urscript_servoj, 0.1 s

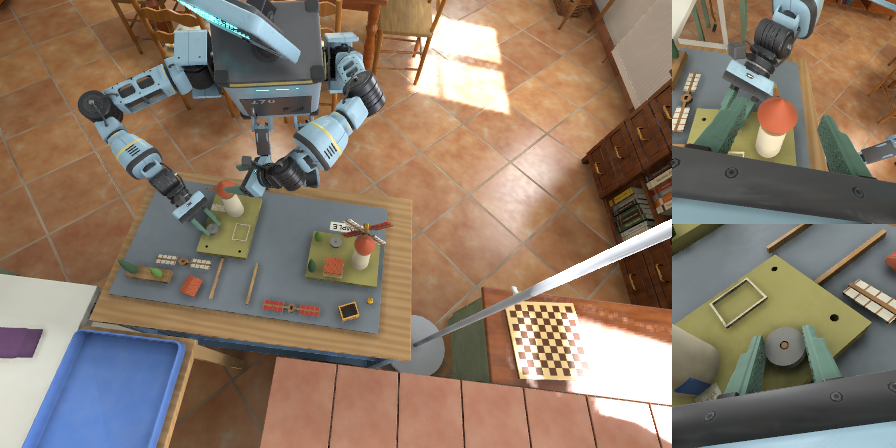R joints 110 71 -101 113 -100 17 -3, 556 -254 832, 58 58 -57, 71 -71 0, 39. L joints 147 6 -122 73 10 55 -91, 505 -129 1039, -34 -80 -50, -92 40 0, 74. Torso joints 353. Base. Camera 1094 73 1862, -44 9 -89, 12 99 4
servoj([1.9207, 1.2362, -1.7623, 1.9694, -1.7387, 0.2952, -0.0496]) # right
rq_move(166) # right
servoj([2.5653, 0.1124, -2.1351, 1.2800, 0.1750, 0.9653, -1.5921]) # left
rq_move(83) # left
set_torso([0.353])
set_base([0.000, 0.000, 0.0000])

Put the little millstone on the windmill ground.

servoj([1.9105, 1.2311, -1.7649, 1.9587, -1.7354, 0.2840, -0.0602]) # right
rq_move(254) # right
servoj([2.5645, 0.1118, -2.1353, 1.2780, 0.1749, 0.9665, -1.5922]) # left
